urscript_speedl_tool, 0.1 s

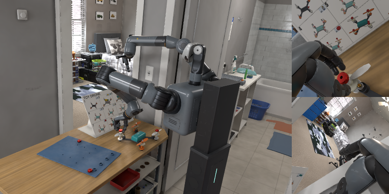R -109 357 1726, 11 90 42, -30 -37 88, 96, tips 17 -13 122, 29 106 123, 6 107 125, -18 107 121. L -108 740 1458, -2 100 2, 83 3 -55, 31, tips 17 -23 124, 26 -70 125, 6 -70 125, -13 -42 58. Base. Camera 828, 3 32 95, 100 -8 0

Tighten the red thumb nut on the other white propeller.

speedl(in_tool([0.000, 0.000, 0.000, 0.00, 0.00, 0.00]), a=5) # right
rq_move(0) # right
set_thumb([0.000, 0.000, 0.000]) # right
set_index([0.000, 0.000, 0.000]) # right
set_middle([0.000, 0.000, 0.000]) # right
set_ring([0.000, 0.000, 0.000]) # right
speedl(in_tool([0.000, -0.011, 0.004, -0.09, -0.01, -2.04]), a=5) # left
rq_move(167) # left
set_thumb([0.000, 0.000, 0.000]) # left
set_index([0.000, 0.000, 0.000]) # left
set_middle([0.000, 0.000, 0.000]) # left
set_ring([0.001, -0.003, 0.027]) # left
set_base([0.000, 0.000, 0.00])
